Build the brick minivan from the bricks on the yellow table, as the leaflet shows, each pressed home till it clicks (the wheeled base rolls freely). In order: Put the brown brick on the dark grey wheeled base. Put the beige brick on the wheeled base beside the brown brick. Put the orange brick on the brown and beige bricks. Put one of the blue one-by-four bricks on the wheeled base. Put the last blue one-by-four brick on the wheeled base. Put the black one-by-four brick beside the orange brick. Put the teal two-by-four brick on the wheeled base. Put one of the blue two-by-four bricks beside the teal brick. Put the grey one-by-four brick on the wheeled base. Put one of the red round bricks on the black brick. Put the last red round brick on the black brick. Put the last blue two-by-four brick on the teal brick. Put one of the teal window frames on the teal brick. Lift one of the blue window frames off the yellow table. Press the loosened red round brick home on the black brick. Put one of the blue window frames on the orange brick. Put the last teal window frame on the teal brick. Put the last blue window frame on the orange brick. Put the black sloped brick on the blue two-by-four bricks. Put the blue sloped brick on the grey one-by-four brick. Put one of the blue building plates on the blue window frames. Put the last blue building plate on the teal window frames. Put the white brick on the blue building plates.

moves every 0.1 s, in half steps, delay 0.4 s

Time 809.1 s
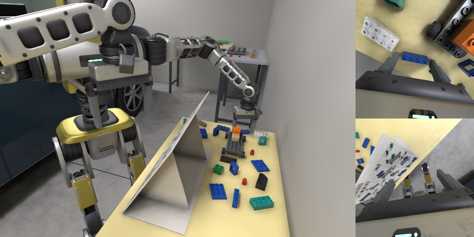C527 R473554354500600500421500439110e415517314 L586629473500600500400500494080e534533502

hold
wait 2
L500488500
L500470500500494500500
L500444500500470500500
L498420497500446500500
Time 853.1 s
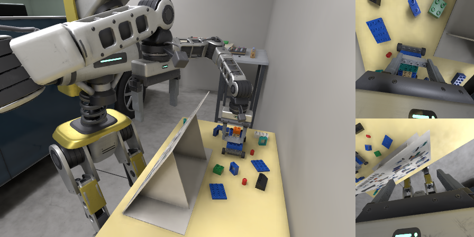C527 R491553365500600500438500422110e445517313 L561613425500600500405500531062e543533489

L500500500
hold
hold
hold
L501512502
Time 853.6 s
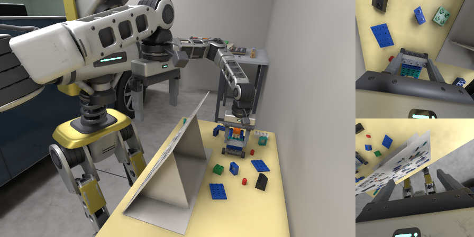C527 R491554366500600500438500422110e445517312 L562614423500600500405500530062e543534488

L501522502
L501526502
L499522503
L499516503
L500512500
L500514500
L500520500
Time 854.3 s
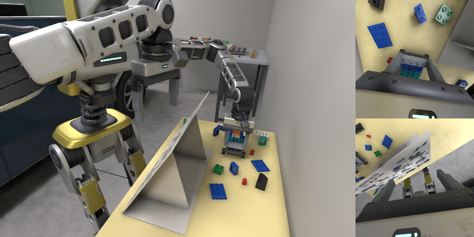C527 R491554366500600500438500422110e445517312 L562619423500600500405500530062e544535487

L501520502
hold
L502508504
L502502504
hold
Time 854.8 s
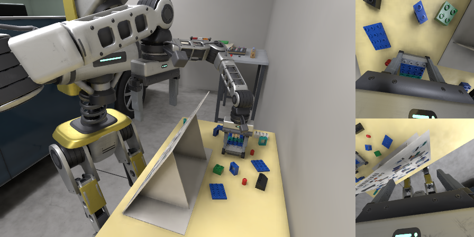C527 R490553366501600500438501422110e445517312 L562621423500600500405500530062e544536486

L500500500
hold
hold
L500500500500500500511
hold
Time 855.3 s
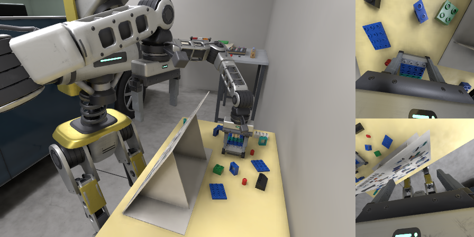C527 R491554366500600500438500422110e445517312 L562621423500600500405500530062e544536487

hold
hold
L500498500
L500482500
L500464496500498500500
